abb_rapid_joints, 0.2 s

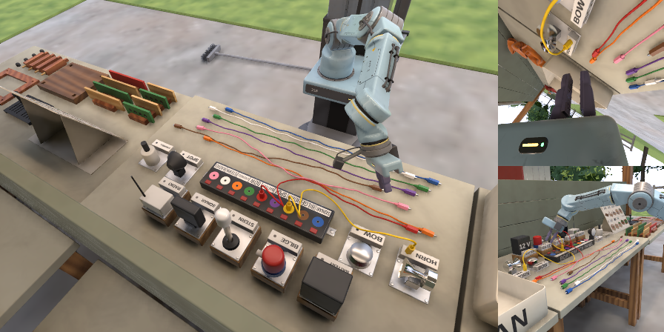R joints -35 58 -35 50 -101 -68 67, 746 349 160, 31 49 -82, -70 -47 -54, 13. Torso joints 448. Camera 1246 317 768, -51 -38 -77, -51 86 -9
MoveAbsJ [-34.8,58.1,-34.6,50.0,-101.0,-68.3,67.4], vmax, fine, tool0;
g_MoveTo 13.3;
Set_torso [448.5];

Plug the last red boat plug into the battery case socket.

MoveAbsJ [-35.7,60.5,-34.2,44.5,-100.7,-71.5,86.7], vmax, fine, tool0;
